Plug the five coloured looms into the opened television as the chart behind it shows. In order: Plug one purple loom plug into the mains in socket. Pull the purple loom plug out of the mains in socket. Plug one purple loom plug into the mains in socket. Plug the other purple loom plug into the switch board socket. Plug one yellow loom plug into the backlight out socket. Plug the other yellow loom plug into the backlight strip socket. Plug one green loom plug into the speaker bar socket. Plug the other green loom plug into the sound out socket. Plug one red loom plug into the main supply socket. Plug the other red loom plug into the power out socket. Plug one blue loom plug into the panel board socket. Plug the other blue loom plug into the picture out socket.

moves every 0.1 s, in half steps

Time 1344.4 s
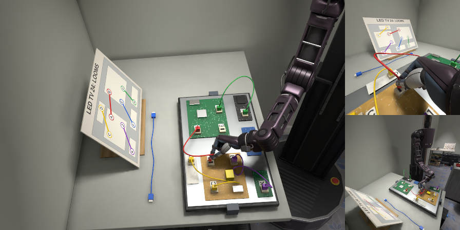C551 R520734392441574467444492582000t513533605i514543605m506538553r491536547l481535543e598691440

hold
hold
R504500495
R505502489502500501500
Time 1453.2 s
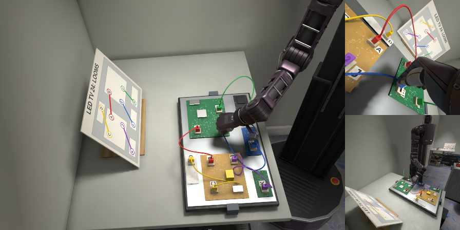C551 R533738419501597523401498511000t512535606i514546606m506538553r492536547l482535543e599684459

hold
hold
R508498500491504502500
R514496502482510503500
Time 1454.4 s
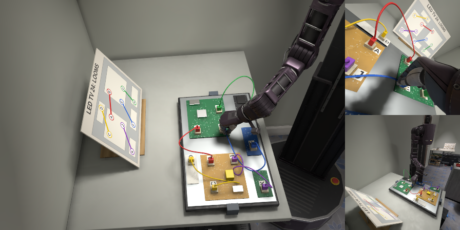C551 R536739419499600505402498521000t512535606i514546606m506538553r492536547l482535543e605684463

R494500500
R496502499
R494502498
R494502498
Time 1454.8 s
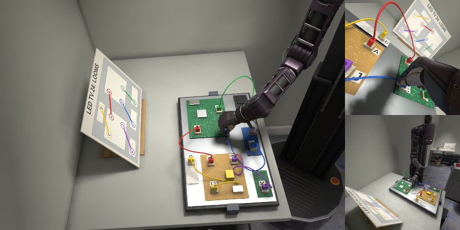C551 R534739420499600505402498521000t512535606i514546606m506538553r492536547l482535543e604684462

R494502498
R496502499
R496502499
R496502499
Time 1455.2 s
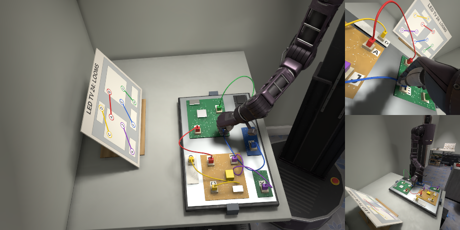C551 R533740419499600505402498521000t512535606i514546606m506538553r492536547l482535543e603684462

hold
hold
hold
hold
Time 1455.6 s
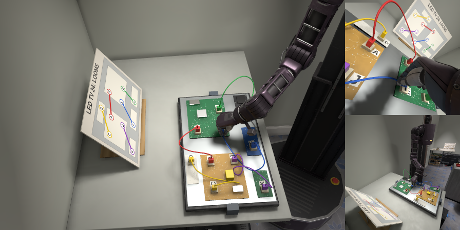C551 R533740419499600505402498521000t512535606i514546606m506538553r492536547l482535543e602684462

hold
R504490499500496506500
R506482500498492512500
R508482500493488517500
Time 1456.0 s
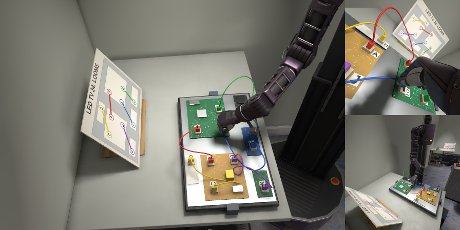C551 R533738419494600504402493517000t512535606i514546606m506538553r492536547l482535543e604684463

R508488502488486519500
R507492504485486521500e512496550
R507496504483486520500e502492557
R506496502483486520500e495490559
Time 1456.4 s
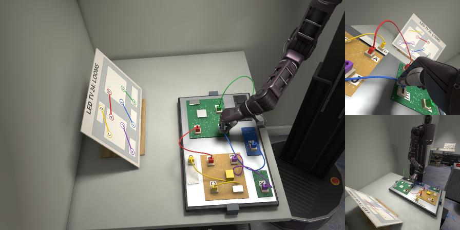C551 R534736420478597491403479508000t512535606i514546606m506538553r492536547l482535543e606683476

R506496502483486520500e490490553
R506494502483486520500e489488551
R508496502483486520500e491488545
R508496502483486520500
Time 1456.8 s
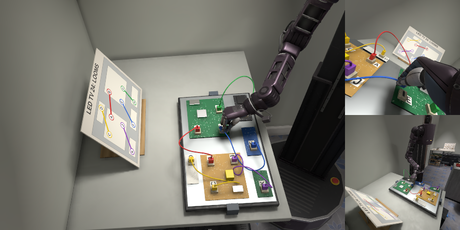C551 R535735420468592479406467502000t512535606i514546606m506538553r492536547l482535543e604681483

R506496502484486518500
R505496504484486518500
R505496504483486520500
R505498504485486521500
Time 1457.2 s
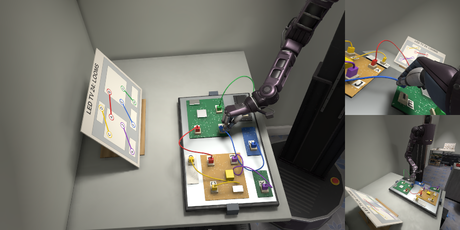C551 R535734421457583463412453497000t512535606i514546606m506538553r492536547l482535543e608680488

R504496501485486521500
R506498502484486518500
R506498502485484516500
R502498501492482506500
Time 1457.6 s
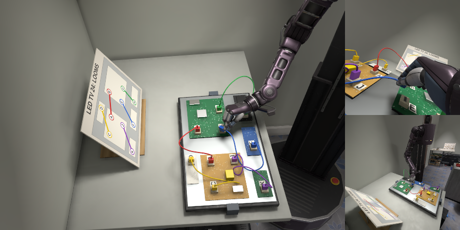C551 R536734421454574452417444493000t512535606i514546606m506538553r492536547l482535543e607679491

R502498501502480492500
R501498502508480486500
R501498502509480484500
R502498501509480484500
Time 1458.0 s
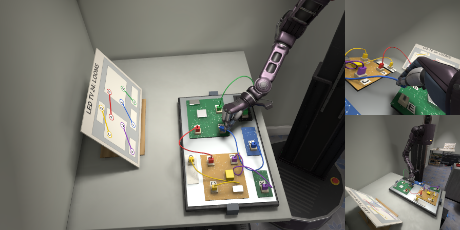C551 R537734422468581450414453478000t512535606i514546606m506538553r492536547l482535543e603676496

R500498500509480484500
R500500500509478484500
R500500500509478484500
R502500501509480484500
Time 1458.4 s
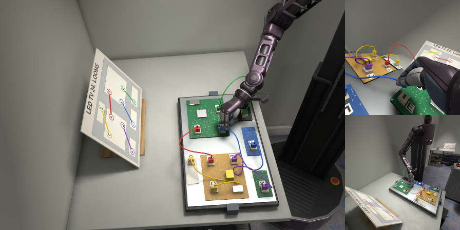C551 R537734422485586452414465463000t512535606i514546606m506538553r492536547l482535543e592671502

R502500499509480484500
R502500499509480484500
R502500501509478484500
R500500500509480484500
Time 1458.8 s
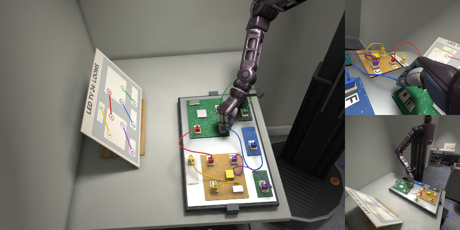C551 R538734422502590457417477448000t512535606i514546606m506538553r492536547l482535543e576662504

R500500500509480484500
R502500499509480484500
R502500501509478484500e433454480
R500502500509478484500
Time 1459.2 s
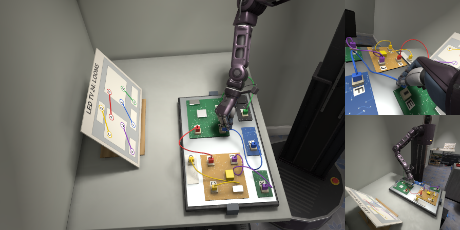C551 R539735423518592464424489436000t512535606i514546606m506538553r492536547l482535543e563653502

R500502500509482484500
R502500501505488489500
hold
R502498499
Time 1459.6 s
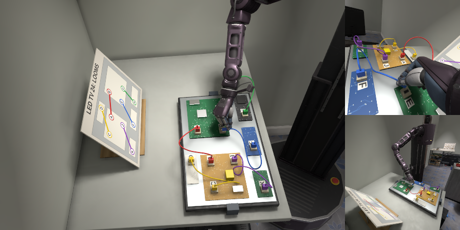C551 R539735423526591468428496430000t512535606i514546606m506538553r492536547l482535543e556648498

hold
hold
hold
hold
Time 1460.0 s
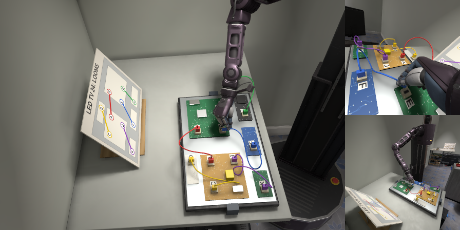C551 R539735423526591468428496430000t512535606i514546606m506538553r492536547l482535543e556648498

R499498502495502490500
R496496505487502481500
R493496508484504476500e531526514
R493498510484504476500
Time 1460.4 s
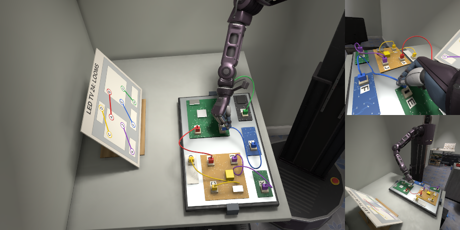C551 R538734424537584460427500432000t512535606i514546606m506538553r492536547l482535543e559651500

R495500511484504476500
R493498508482504476500e534534498
R493498508482504476500e532536491
R493498508484504476500e526532485
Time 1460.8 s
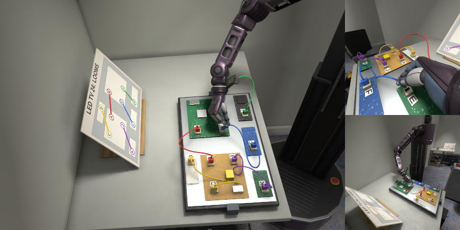C551 R536733426549571450425504434000t512535606i514546606m506538553r492536547l482535543e566658500

R493500508484504476500e517528480
R493500508484504476500e512528474
R493500508484502476500e510528467
R495502509484502478500e505524464
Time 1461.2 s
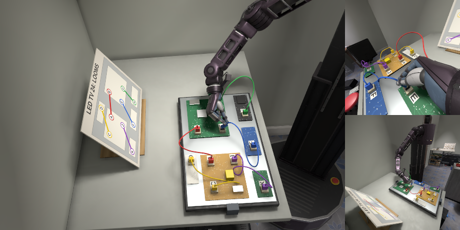C551 R535733428559555441425510434000t512535606i514546606m506538553r492536547l482535543e569663495

R499502504489502486500
R500500500
hold
hold
hold
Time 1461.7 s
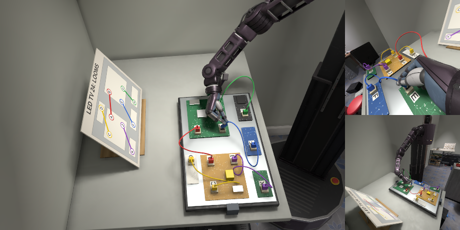C551 R535733429561551439425511435000t512535606i514546606m506538553r492536547l482535543e569665492

hold
hold
R501500496504506493500
R499500496508512486500
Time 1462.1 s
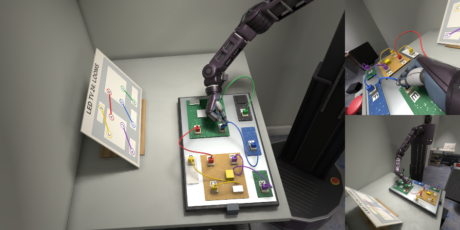C551 R535733428561550438424514437000t512535606i514546606m506538553r492536547l482535543e569665492

R497500495511514485500
R498500493511514485500
R498502493511514485500
R497502495511514485500
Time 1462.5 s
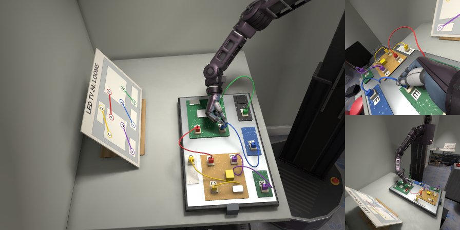C551 R534734427560548436420528446000t512535606i514546606m506538553r492536547l482535543e568663494

R497502495511514485500
R497502495510514486500
R499500496507510492500
R502500499503504497500
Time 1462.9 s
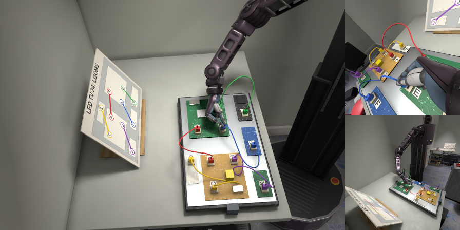C551 R533734427558547434419537455000t512535606i514546606m506538553r492536547l482535543e566661495

hold
hold
R501498498
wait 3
R502500501498498499500
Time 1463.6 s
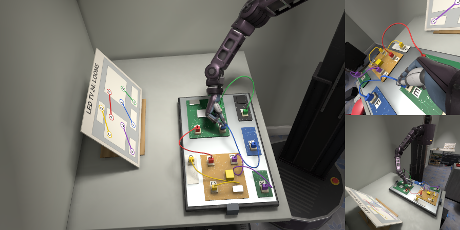C551 R533734427558547434419537455000t512535606i514546606m506538553r492536547l482535543e566661496

R502502501496494501500
R502502501496492501500
R501502502496494501500
R500502500
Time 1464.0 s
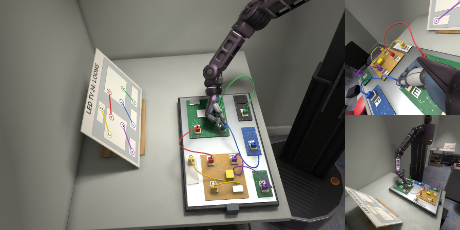C551 R533734428561545435421536450000t512535606i514546606m506538553r492536547l482535543e566662494

R501500498498498499500
hold
hold
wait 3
R502500501500498500500
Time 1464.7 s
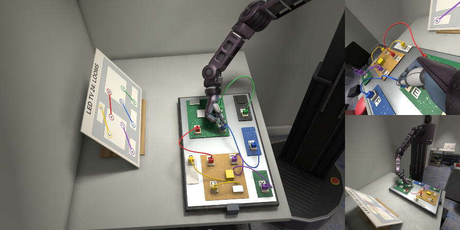C551 R533735427562545435421536449000t512535606i514546606m506538553r492536547l482535543e566663493

R500502500500496500500
R501502498500496500500
R501502498500496500500
R502502499
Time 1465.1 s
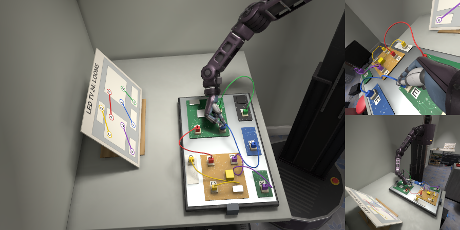C551 R533735428564544437423536447000t512535606i514546606m506538553r492536547l482535543e566663491

R502504499
hold
R502502501
hold
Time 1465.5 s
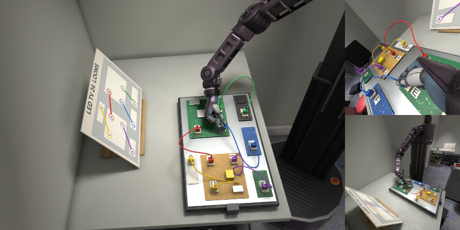C551 R533736428564544437423536447000t513535606i514545606m506538553r492536547l482535543e566664490

R500502500t502522492i504479491
Rt502524491i504478490
hold
hold
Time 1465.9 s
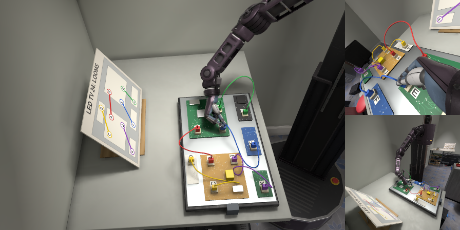C551 R533736428564544437423535447000t513535606i514544606m506538553r492536547l482535543e566664490

R501500502503498505500
R501500502504498507500
R501500504506498508500
R501500504506500508500
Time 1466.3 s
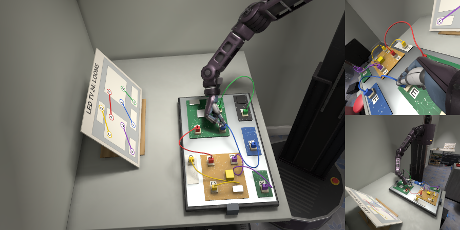C551 R533736428563548439422534447000t513535606i514544606m506538553r492536547l482535543e566663491

R501500504505498510500
R499500504505498510500
R499502502505498510500
R499502502506500508500
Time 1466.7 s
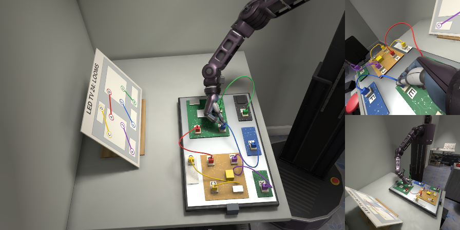C551 R533735429560554441421530447000t513535606i514544606m506538553r492536547l482535543e566661494

R501502502505500510500
R499502502505500510500
hold
R499504502503500503500i504479490
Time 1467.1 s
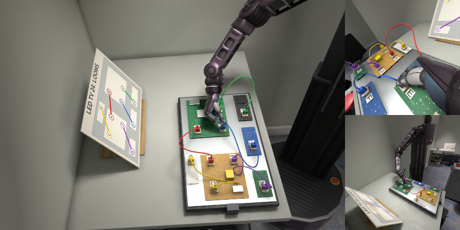C551 R532735429557558443419527447000t513535606i514544606m506538553r492536547l482535543e566660496

hold
hold
hold
R501502498508500507500
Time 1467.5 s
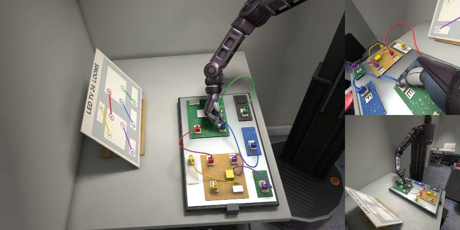C551 R532735429557559443419527447000t513534606i514544606m506538553r492536547l482535543e566660496

R501502498515498513500
R503502497518498516500
R503502497520498517500
R501502496520500517500
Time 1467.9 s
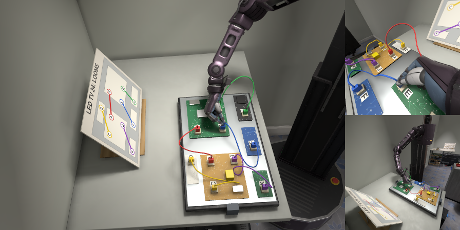C551 R532735429551570451417525449000t513534606i514543606m506538553r492536547l482535543e562655499

R501504496520500517500
R503504497516504515500
R505504497514506515500
R505504497512510514500e443448460
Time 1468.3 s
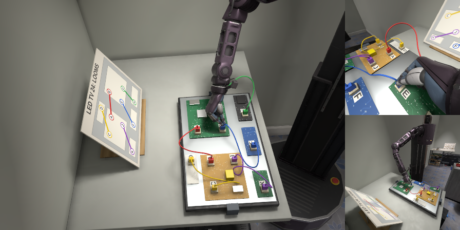C551 R533735428542580458414521454000t513534606i514543606m506538553r492536547l482535543e552645496

R502504501512512514500
R501504502515512513500
R503504503515512513500
R503504503514512515500
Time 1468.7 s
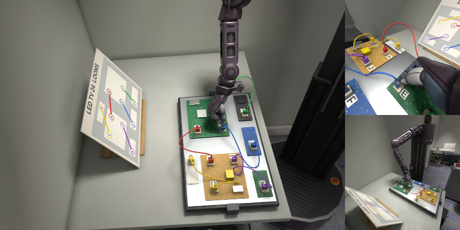C551 R532735428531587462409516463000t511536605i514540605m506538553r492536547l482535543e545638490

R504504501514512515500
R504504499512508510500
Ri503484492
hold
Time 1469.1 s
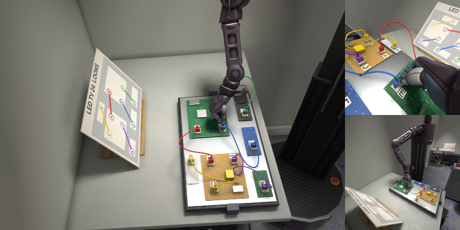C551 R532735429522591466406512469000t508537605i515539604m505539553r492536547l482535543e544637488

hold
hold
R502504501
hold
R503506503
